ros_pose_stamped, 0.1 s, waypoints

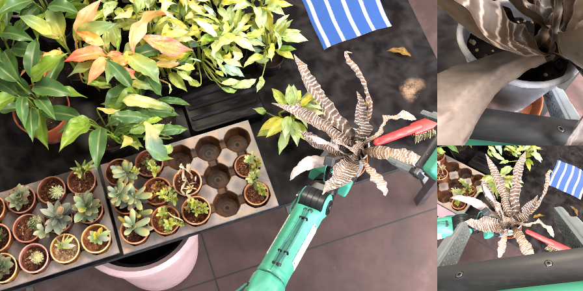R 492 -271 490, 69 29 -66, 56 -80 23, 110. L 628 -234 68, 58 -69 -44, -76 -65 2, 83. Camera 69 220 1865, 36 -7 -93, -30 -95 -5
right_pose: {position: {x: 0.4916, y: -0.2706, z: 0.4900}, orientation: {x: -0.855, y: -0.316, z: -0.411, w: 0.020}}
right_gripper: {position: 0.1100}
left_pose: {position: {x: 0.6279, y: -0.2342, z: 0.0681}, orientation: {x: 0.772, y: -0.352, z: 0.477, w: 0.228}}
left_gripper: {position: 0.0832}

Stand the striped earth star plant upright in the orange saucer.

right_pose: {position: {x: 0.4914, y: -0.2705, z: 0.4902}, orientation: {x: -0.854, y: -0.316, z: -0.412, w: 0.019}}
left_pose: {position: {x: 0.6283, y: -0.2328, z: 0.0656}, orientation: {x: 0.772, y: -0.352, z: 0.479, w: 0.228}}
left_gripper: {position: 0.0733}
